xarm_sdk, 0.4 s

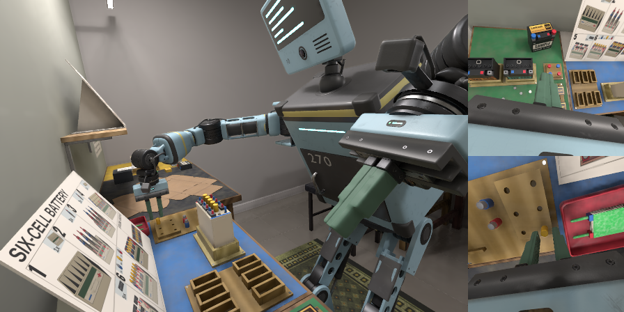R 630 -326 52, -1 0 -100, 100 1 -1, 23. L 496 342 284, 69 -17 -70, -24 -97 0, 0. Base. Camera 675 485 408, -41 -88 -22, -89 44 -10
right.set_servo_cartesian([629.8, -326.3, 51.8, -179.6, -0.1, 90.4])
right.set_gripper_position(178)
left.set_servo_cartesian([495.7, 341.9, 284.2, 179.8, -45.4, -13.9])
left.set_gripper_position(0)
base.move(0.0, 0.0, 0.0)

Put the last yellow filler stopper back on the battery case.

right.set_servo_cartesian([629.8, -325.9, 43.1, -179.8, -0.1, 90.4])
left.set_servo_cartesian([495.5, 341.9, 284.2, 179.8, -45.4, -13.9])
left.set_gripper_position(4)
base.move(0.1, 0.1, 0.0)
